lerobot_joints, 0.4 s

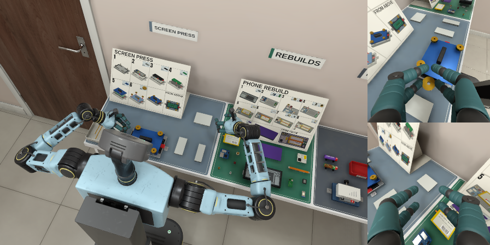R joints 21 72 -11 112 -85 58 -113, 528 -274 169, 54 54 -64, 71 -71 0, 38, tips 19 -27 131, 19 27 131, -19 27 131, -19 -28 131. L joints -10 62 8 134 -89 65 -122, 396 178 110, 29 -67 -68, -92 -40 0, 3, tips 19 12 128, 19 -7 127, -19 -19 131, -19 19 131. Torso joints 674. Base. Camera -315 -275 1399, 53 12 -84, 27 -96 3
{"right_j1.pos": 20.6, "right_j2.pos": 71.6, "right_j3.pos": -11.3, "right_j4.pos": 111.9, "right_j5.pos": -84.9, "right_j6.pos": 58.4, "right_j7.pos": -112.6, "right_grip.pos": 34, "right_thumb_x.pos": 18.7, "right_thumb_y.pos": -27.1, "right_thumb_z.pos": 131.4, "right_index_x.pos": 18.6, "right_index_y.pos": 27.0, "right_index_z.pos": 131.0, "right_middle_x.pos": -18.6, "right_middle_y.pos": 27.4, "right_middle_z.pos": 131.2, "right_ring_x.pos": -18.6, "right_ring_y.pos": -27.6, "right_ring_z.pos": 131.1, "left_j1.pos": -9.6, "left_j2.pos": 62.4, "left_j3.pos": 7.6, "left_j4.pos": 134.2, "left_j5.pos": -88.7, "left_j6.pos": 65.3, "left_j7.pos": -121.9, "left_grip.pos": 2, "left_thumb_x.pos": 18.6, "left_thumb_y.pos": 11.7, "left_thumb_z.pos": 128.2, "left_index_x.pos": 18.6, "left_index_y.pos": -7.2, "left_index_z.pos": 127.3, "left_middle_x.pos": -18.6, "left_middle_y.pos": -18.8, "left_middle_z.pos": 130.6, "left_ring_x.pos": -18.6, "left_ring_y.pos": 18.9, "left_ring_z.pos": 130.8, "t1.pos": 673.5, "forward.pos": 0.0, "left.pos": 0.0, "turn_left.pos": 0.0}

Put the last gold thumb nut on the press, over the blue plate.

{"right_j1.pos": 20.6, "right_j2.pos": 71.6, "right_j3.pos": -11.3, "right_j4.pos": 111.9, "right_j5.pos": -84.9, "right_j6.pos": 58.4, "right_j7.pos": -112.6, "right_grip.pos": 34, "right_thumb_x.pos": 18.7, "right_thumb_y.pos": -27.3, "right_thumb_z.pos": 131.4, "right_index_x.pos": 18.6, "right_index_y.pos": 27.3, "right_index_z.pos": 131.0, "right_middle_x.pos": -18.6, "right_middle_y.pos": 27.5, "right_middle_z.pos": 131.2, "right_ring_x.pos": -18.6, "right_ring_y.pos": -28.5, "right_ring_z.pos": 131.3, "left_j1.pos": -0.3, "left_j2.pos": 60.5, "left_j3.pos": -8.2, "left_j4.pos": 133.2, "left_j5.pos": -83.1, "left_j6.pos": 71.4, "left_j7.pos": -138.2, "left_grip.pos": 2, "left_thumb_x.pos": 18.6, "left_thumb_y.pos": 11.4, "left_thumb_z.pos": 128.0, "left_index_x.pos": 18.6, "left_index_y.pos": -7.2, "left_index_z.pos": 127.3, "left_middle_x.pos": -18.6, "left_middle_y.pos": -6.9, "left_middle_z.pos": 126.4, "left_ring_x.pos": -18.6, "left_ring_y.pos": 7.1, "left_ring_z.pos": 126.5, "t1.pos": 673.5, "forward.pos": 0.0, "left.pos": 0.0, "turn_left.pos": 0.0}
